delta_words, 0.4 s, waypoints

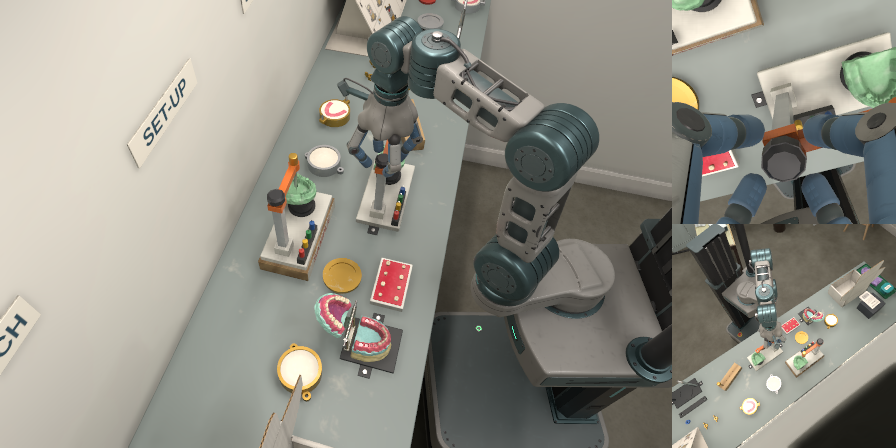R 94 744 691, 0 100 0, 98 0 22, 47, tips 0 -33 157, 32 0 157, 0 33 158, -33 0 157. Base. Camera 947, 0 82 58, 100 0 0

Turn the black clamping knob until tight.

R up 1 ccw 54 open 1t500501499i500500500m500500500r501500500 B500500500
